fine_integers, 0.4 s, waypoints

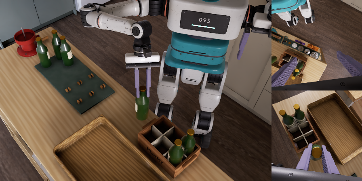R 488 -191 268, 40 13 -91, 31 -95 0, 29. L 389 206 460, 0 0 -100, 0 100 0, 128. Base. Camera 1216 -39 1140, -64 -16 -75, -24 97 0
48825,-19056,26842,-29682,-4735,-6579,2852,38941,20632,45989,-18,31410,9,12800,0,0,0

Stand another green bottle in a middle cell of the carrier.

53765,-3381,25769,-27759,-9487,-6223,28,38910,20661,45987,-18,31413,-15,12800,-4,-2,-3
